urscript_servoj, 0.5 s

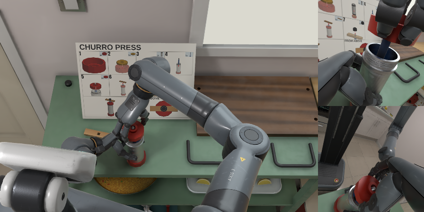R joints 72 28 -70 83 113 -83 -85, 470 55 211, 0 0 -100, -86 50 0, 62, tips 17 8 124, 27 87 125, 6 87 124, -14 42 56. L joints -11 24 -29 109 38 -29 38, 471 53 76, 4 -78 -62, -100 -5 0, 48, tips 17 -14 124, 26 -76 125, 6 -80 125, -14 -43 56. Torso joints 779. Base. Camera -59 -193 1223, 52 17 -84, 31 -95 0
servoj([1.2565, 0.4815, -1.2293, 1.4465, 1.9805, -1.4515, -1.4872]) # right
rq_move(89) # right
set_thumb([0.017, 0.008, 0.124]) # right
set_index([0.027, 0.087, 0.125]) # right
set_middle([0.006, 0.087, 0.124]) # right
set_ring([-0.014, 0.042, 0.056]) # right
servoj([-0.1981, 0.4168, -0.5125, 1.9043, 0.6696, -0.5139, 0.6546]) # left
rq_move(127) # left
set_thumb([0.017, -0.014, 0.124]) # left
set_index([0.026, -0.076, 0.125]) # left
set_middle([0.006, -0.080, 0.125]) # left
set_ring([-0.014, -0.043, 0.056]) # left
set_torso([0.779])
set_base([0.000, 0.000, 0.0000])

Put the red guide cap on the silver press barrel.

servoj([1.2393, 0.4671, -1.2395, 1.4266, 1.9639, -1.4411, -1.5042]) # right
rq_move(128) # right
set_thumb([0.018, 0.029, 0.122]) # right
set_index([0.026, 0.076, 0.125]) # right
set_middle([0.006, 0.076, 0.123]) # right
set_ring([-0.013, 0.043, 0.056]) # right
servoj([-0.1974, 0.4173, -0.5123, 1.9041, 0.6716, -0.5152, 0.6556]) # left
rq_move(166) # left
set_thumb([0.020, -0.040, 0.119]) # left
set_index([0.026, -0.064, 0.123]) # left
set_middle([0.005, -0.066, 0.122]) # left
set_ring([-0.013, -0.042, 0.057]) # left
set_base([0.000, 0.000, 0.0003])
